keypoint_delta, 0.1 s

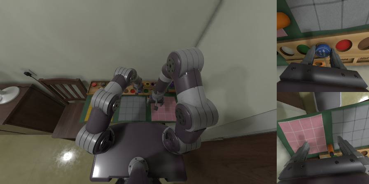R 128 694 314, 0 100 0, -100 0 0, 94. L 9 804 526, 8 97 23, -94 0 33, 48. Base. Head 0 58. Camera 845, 0 85 53, 100 0 0

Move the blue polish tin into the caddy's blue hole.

R500500500500500500500500500 L500502500505499499497499502 B500500500
